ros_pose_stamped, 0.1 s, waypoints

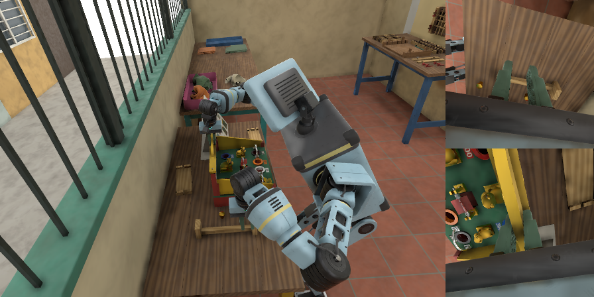R 526 -241 270, 1 -1 -100, 100 -1 1, 12. L 400 331 301, 0 0 -100, 100 0 0, 22. Base. Camera 441 932 1065, 2 -81 -58, -100 3 -8
right_pose: {position: {x: 0.5264, y: -0.2408, z: 0.2701}, orientation: {x: 0.710, y: 0.704, z: 0.000, w: 0.005}}
right_gripper: {position: 0.0117}
left_pose: {position: {x: 0.4002, y: 0.3310, z: 0.3013}, orientation: {x: -0.708, y: -0.706, z: 0.001, w: 0.002}}
left_gripper: {position: 0.0223}
base: {forward: 0.0000, left: 0.0000, turn_left: 0.000}

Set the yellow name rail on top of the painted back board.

right_pose: {position: {x: 0.5263, y: -0.2408, z: 0.2603}, orientation: {x: 0.706, y: 0.708, z: 0.000, w: 0.005}}
right_gripper: {position: 0.0000}
left_pose: {position: {x: 0.4008, y: 0.3301, z: 0.3007}, orientation: {x: -0.704, y: -0.710, z: 0.000, w: 0.000}}
base: {forward: -0.0002, left: 0.0000, turn_left: 0.000}
